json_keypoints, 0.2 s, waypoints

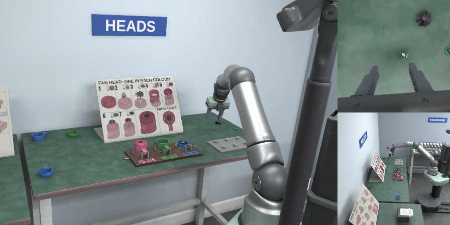R 537 -510 84, 28 -22 -94, -63 -77 -1, 54. Base. Camera -229 933 644, 56 -76 -32, -79 -61 6
{"arm": {"points": [504.0, -484.2, 195.8, 560.6, -481.8, 83.7, 513.7, -539.1, 83.3]}, "base": [0.0, 0.0, 0.000]}

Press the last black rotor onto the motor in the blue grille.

{"arm": {"points": [508.9, -535.7, 193.1, 563.0, -533.9, 79.8, 513.6, -589.1, 79.5]}, "base": [-0.1, 0.1, 0.000]}
